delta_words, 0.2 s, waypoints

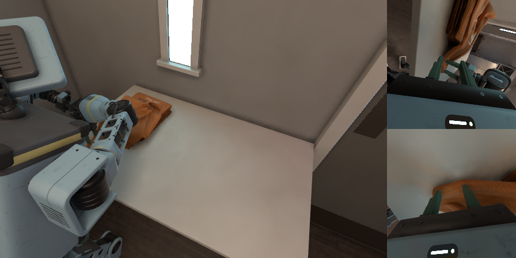R -501 852 769, -1 100 0, 24 0 97, 51. L -598 789 908, 86 45 -25, 43 -89 -12, 39. Base. Camera 887, 4 70 71, 100 -5 0

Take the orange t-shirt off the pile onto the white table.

R down 4 tipaway 0 L right 0 tipleft 1 B501500500
